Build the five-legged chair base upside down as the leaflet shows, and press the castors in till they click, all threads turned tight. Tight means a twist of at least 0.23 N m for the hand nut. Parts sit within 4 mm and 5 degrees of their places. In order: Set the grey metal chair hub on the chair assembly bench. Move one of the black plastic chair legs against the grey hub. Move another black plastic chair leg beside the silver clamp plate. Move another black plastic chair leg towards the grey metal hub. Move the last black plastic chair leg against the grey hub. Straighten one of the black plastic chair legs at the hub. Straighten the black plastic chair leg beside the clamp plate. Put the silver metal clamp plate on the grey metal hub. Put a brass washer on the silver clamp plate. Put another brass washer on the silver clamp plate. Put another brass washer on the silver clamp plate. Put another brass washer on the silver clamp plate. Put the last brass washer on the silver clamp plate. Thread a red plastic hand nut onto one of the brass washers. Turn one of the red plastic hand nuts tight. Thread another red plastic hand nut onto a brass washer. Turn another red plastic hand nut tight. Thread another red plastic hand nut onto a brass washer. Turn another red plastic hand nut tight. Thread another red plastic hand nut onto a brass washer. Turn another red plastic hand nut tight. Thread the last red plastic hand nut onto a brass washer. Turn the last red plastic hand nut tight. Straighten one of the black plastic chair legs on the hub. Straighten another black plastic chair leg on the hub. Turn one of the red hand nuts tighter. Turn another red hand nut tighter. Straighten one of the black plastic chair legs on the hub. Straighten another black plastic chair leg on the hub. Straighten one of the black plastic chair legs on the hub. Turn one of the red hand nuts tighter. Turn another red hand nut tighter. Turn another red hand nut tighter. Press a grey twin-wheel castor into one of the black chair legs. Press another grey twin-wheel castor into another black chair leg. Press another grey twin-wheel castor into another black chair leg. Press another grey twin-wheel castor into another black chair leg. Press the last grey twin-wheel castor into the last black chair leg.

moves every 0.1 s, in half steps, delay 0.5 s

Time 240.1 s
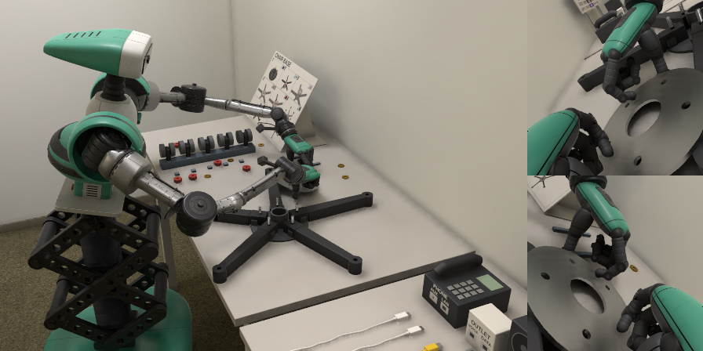C528 R526742672504596527554475580020t516522607i517569607m506544575r490540567l481534562e451704581 L524740702505596473440525576019t517477607i517431607m506456574r490460566l481467562e431690762

R498474501 L500474500
R500476500 L500476500
R500480500 L499482498
R497486499 L497486499
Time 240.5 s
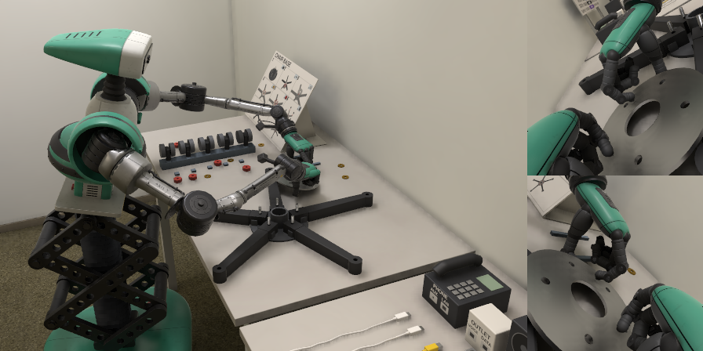C528 R526739672504596528554475580020t516522607i517569607m506544575r490540567l481534562e452703581 L524737701505596473440525576019t517477607i517431607m506456574r490460566l481467562e431689762

L497492499500500500500
hold
R500498500 L499500498
hold
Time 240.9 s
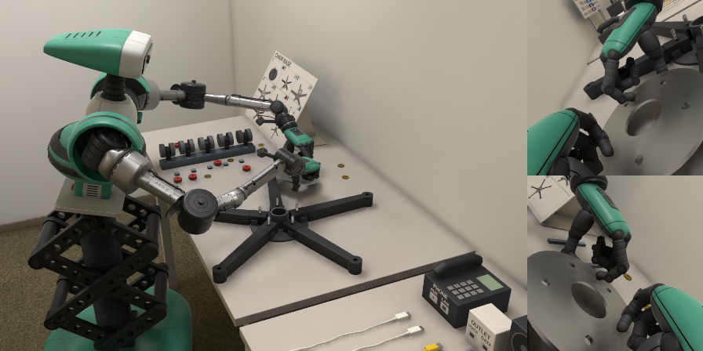C528 R526734672504596528554475580020t516522607i517569607m506544575r490540567l481534562e452702580 L524732701505596473440525576019t517477607i517431608m506456574r490460566l481467562e431687763

hold
R498496501499500498500 L497494499500500496500
R498494501500500494500 L497492497500500494500
R498490501500500489500 L499490496501500491500
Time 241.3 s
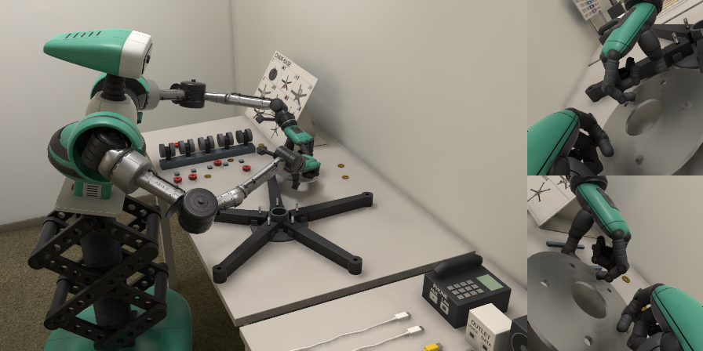C528 R526733672504596528554475580020t516522607i517569607m506544575r490540567l481534562e453701580 L524731701506596473440525576019t517477607i517431608m506456574r490460566l481467562e431687763

R498488501500500487500 L499488496501500487500
R498484501501500485500 L498486494501500485500
R497484499501500485500e496494484 L498484494501500485500
R497482499501500485500 L499482496501500485500
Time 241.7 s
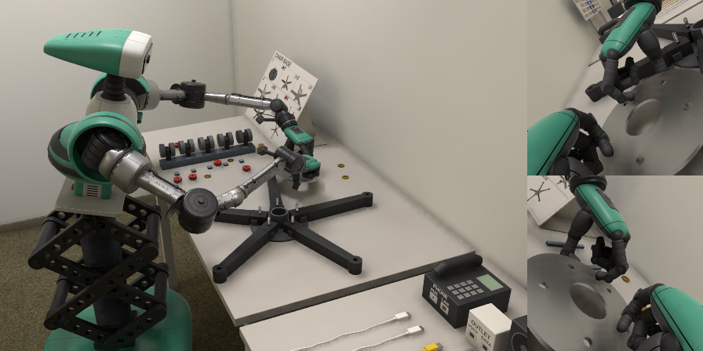C528 R526733672505596528554474580020t516522607i517569607m506544575r490540567l481534562e453701580 L524731701507596473440526576019t517477607i517431608m506456574r490460566l481467562e431687763

R498482501499500485500 L497484499501500485500
R498484501500500487500 L498486501501500487500
R498486501501500491500 L498486501501500491500
R497492499500502496500 L497492499500498496500
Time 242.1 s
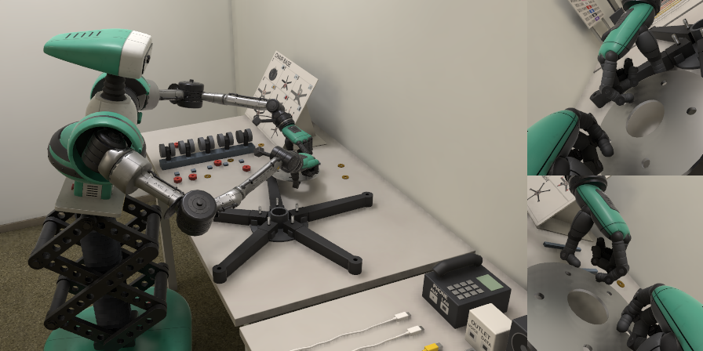C528 R527731672513595528551469580020t516522607i517569607m506544575r490540567l481534562e451702578 L524730700515595473443531576019t517477607i517431608m506456574r490460566l481467562e429688765

L497496499
hold
hold
R500502500500500504500 L500500500500500504500
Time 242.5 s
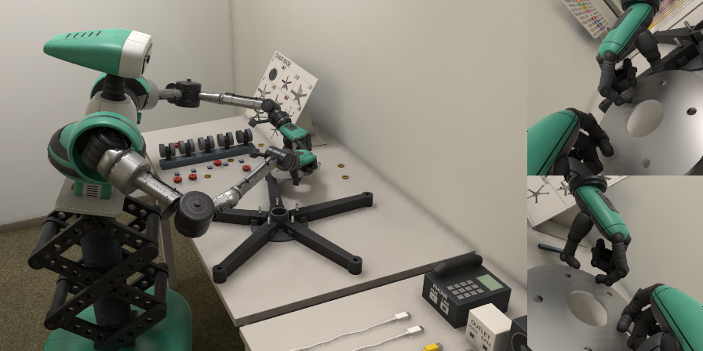C528 R527728672523593529547464580020t516522607i517569607m506544575r490540567l481534562e450701575 L525727700525593473446536576019t517477607i517431608m506456574r490460566l481467562e426688767

R500506500499500509500 L500504500501500508500
R500512500499500513500 L500508500500500513500
R500520500498500518500 L500512500500500517500e517492487
R500526500499500520500 L500518500499500520500e518494485
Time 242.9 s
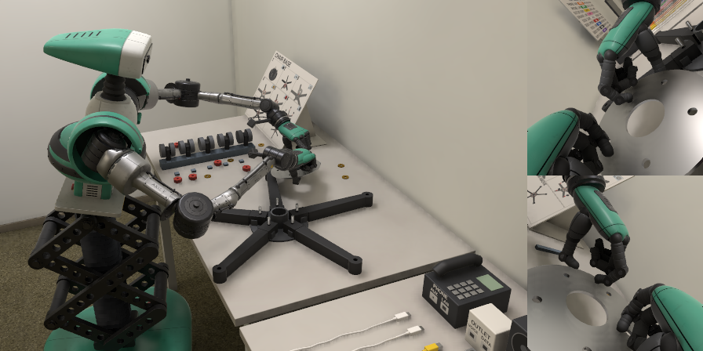C528 R527727672525592529547462580020t516522607i517569607m506544575r490540567l481534562e450701574 L525726700527593474447537576019t517477607i517431608m506456574r490460566l481467562e425688768

R500528500498500518500 L499520498498500518500e520496484
R500530500497500516500 L499522498500500517500e515502484
R498530501499500515500 L499518498501500515500
R498526501499500509500 L498518501
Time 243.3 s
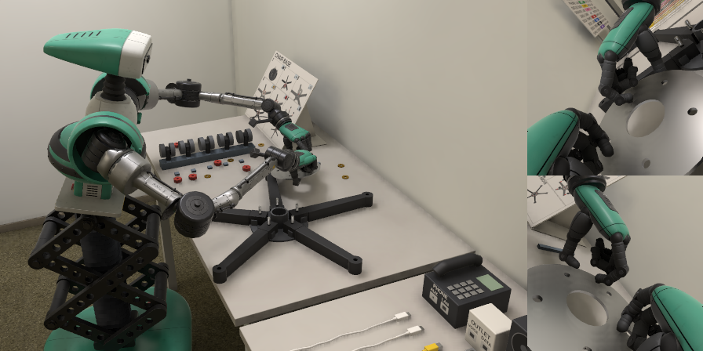C528 R527729672520594529549465580020t516522607i517569607m506544575r490540567l481534562e451701576 L525727700522594474445534576019t517477607i517431608m506456574r490460566l481467562e427688767

R498522501 L497516499499500503500
R498516501 L498512501
R498512501 L500506500
R498508501 L499504498
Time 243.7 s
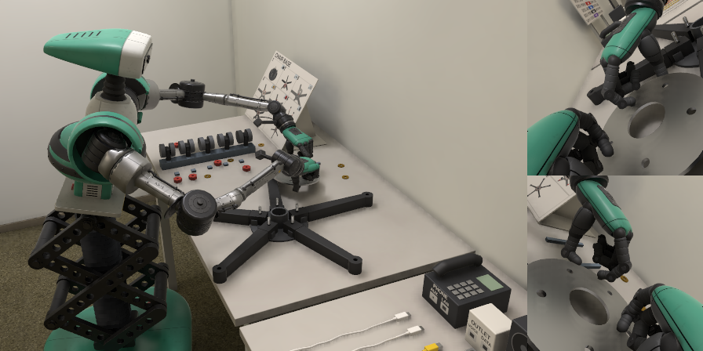C528 R527736672508596528553472580020t516522607i517569607m506544575r490540567l481534562e452702579 L524732700510596473441528576019t517477607i517431608m506456574r490460566l481467562e430687764

R497504499 L497502499
R497502497 L498502501
R498502494 L500500504
R500502487 L498500507
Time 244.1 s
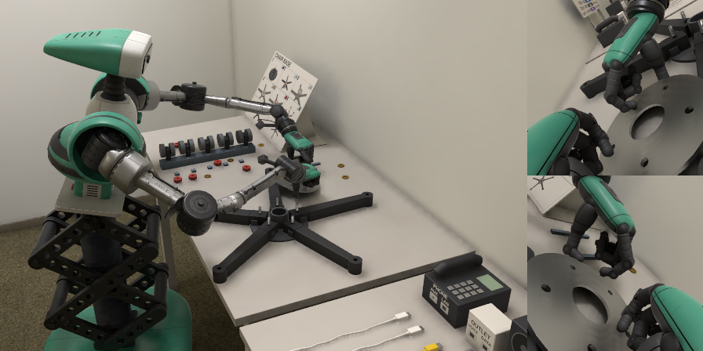C528 R526741672504596528554475580020t516522607i517569607m506544575r490540567l481534562e452704581 L524736700506596472440526576019t517477607i517431608m506456574r490460566l481467562e431689762

R501502480 L499500509
R500502477i500498500 L499500509
R500504477 L500504506
R501502478500500504500 L499504503501500504500
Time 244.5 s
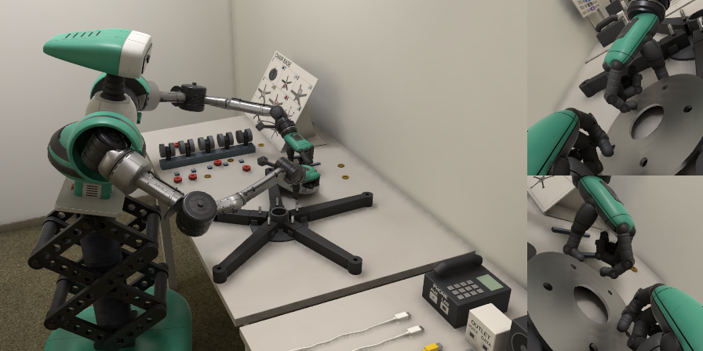C528 R526742672504596528554474580020t516522607i517570607m506544575r490540567l481534562e451704581 L524737700506596472440526576019t517477607i517431608m506456574r490460566l481467562e431690762

R500500483499500509500 L500502500501500508500
R502496489499500513500 L502502499500500513500
R502492493499500513500 L500502500499500513500
hold
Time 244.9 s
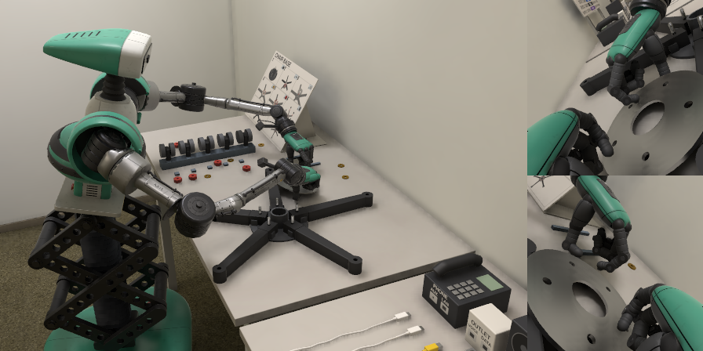C528 R526742669504596528554474580019t517524607i517571607m506544575r490540567l481534562e450704579 L524737702506596472440526576017t517476606i517431608m506456574r490460566l481467562e431690762

R500494500499498503500
R500496500
hold
R499498498499500498500
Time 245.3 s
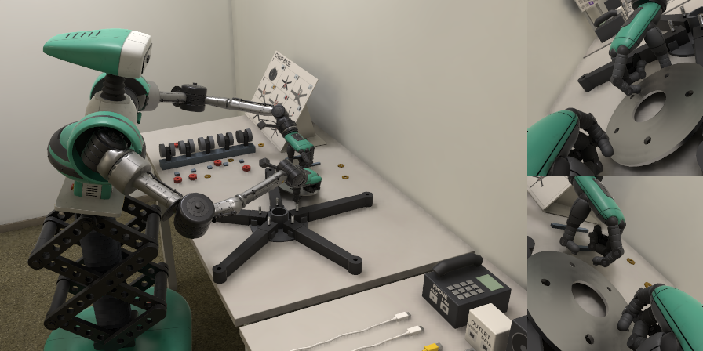C528 R526742666499596528556477580019t517523607i517571607m506544575r490540567l481534562e451704578 L524738702501596473439522576017t517476606i517431608m506456574r490460566l481467562e432689761

R497498499501500491500
R497498499500500483500
R497498499500500477500
R497498499502502476500
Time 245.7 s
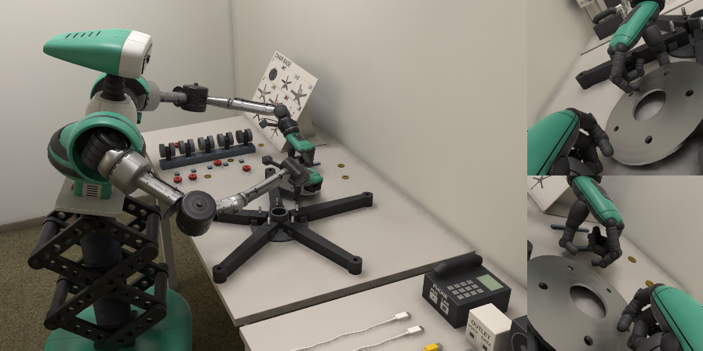C528 R526741665496596527556480580019t517523607i517570607m506544575r490540567l481534562e451703579 L524738702498596472438521576017t517476606i517431608m506456574r490460566l481467562e433689760

R498502501501500480500
R498502501501500485500
R499500496501500491500e495498487
R498498490
